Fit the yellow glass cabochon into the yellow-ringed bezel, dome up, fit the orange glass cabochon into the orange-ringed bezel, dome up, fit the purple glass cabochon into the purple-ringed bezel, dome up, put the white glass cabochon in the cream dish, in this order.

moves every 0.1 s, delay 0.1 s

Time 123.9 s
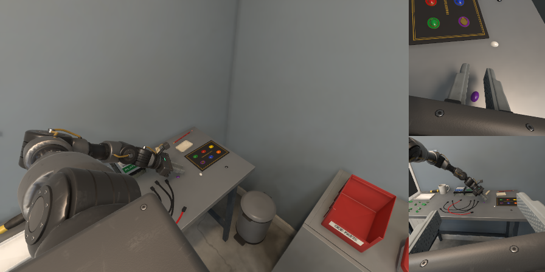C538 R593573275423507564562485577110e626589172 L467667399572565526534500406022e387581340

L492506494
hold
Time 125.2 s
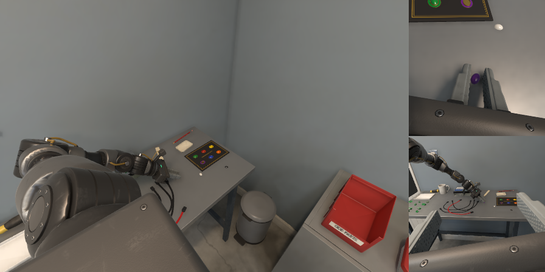C538 R593573275423507564562485577110e626588171 L464673397570565529538500408018e387586338

L499502499
hold
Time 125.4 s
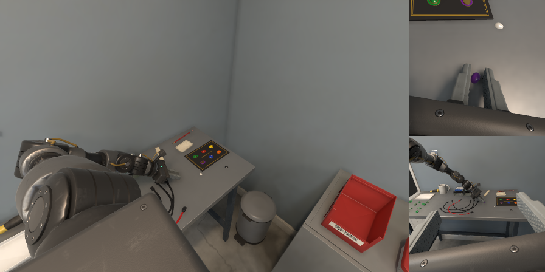C538 R593573275423507564562485577110e626588172 L464674397570565529538500408018e387586338

hold
hold
L500501500499500500497
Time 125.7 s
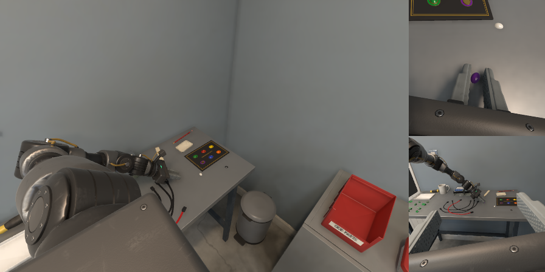C538 R593573275423507564562485577110e626589172 L464674397570565529538500408018e387586338

hold
hold
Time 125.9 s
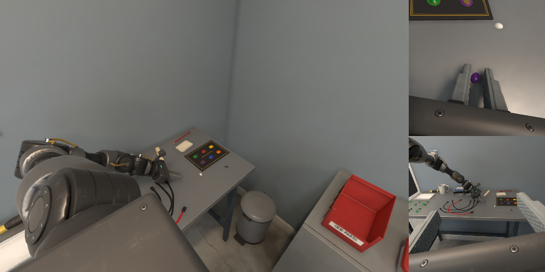C538 R593573275423507564562485577110e626589172 L464674397570565529538500408015e387586338

L500501500500500500497
hold
